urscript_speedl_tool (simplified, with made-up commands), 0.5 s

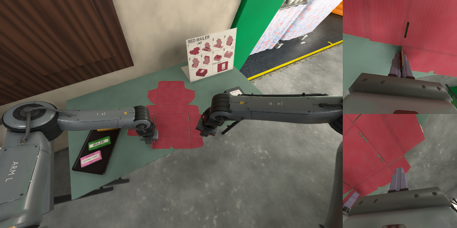R 174 630 214, -1 100 0, 92 1 -39, 0. L -119 703 195, 0 100 0, 100 0 0, 6. Base. Head 0 62. Camera 732, 0 88 47, 100 0 0

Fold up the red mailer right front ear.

right: speedl(in_tool([-0.004, 0.079, 0.099, -0.01, 0.00, -0.64]), a=5)
right: rq_move(255)
left: speedl(in_tool([0.000, 0.000, 0.000, 0.00, 0.00, 0.00]), a=5)
left: rq_move(255)
set_base([0.000, 0.000, 0.000])
set_head([0.00, 0.00])
